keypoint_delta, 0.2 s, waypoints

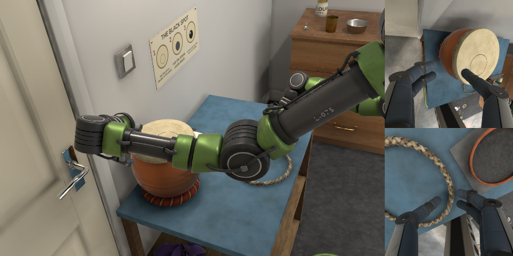R 268 888 1114, -5 100 -3, 82 5 57, 26, tips 0 -22 145, 12 21 146, -12 21 147. L -223 646 812, 4 90 43, 45 -40 80, 45, tips 0 32 145, 12 -30 146, -12 -31 146. Base. Camera 1684, -5 58 81, 100 8 0

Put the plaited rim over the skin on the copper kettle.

R501512500496500498503500503t500500500i500500500m500500500 L500500499498502497502498504t500500500i500500500m500501500 B500500500
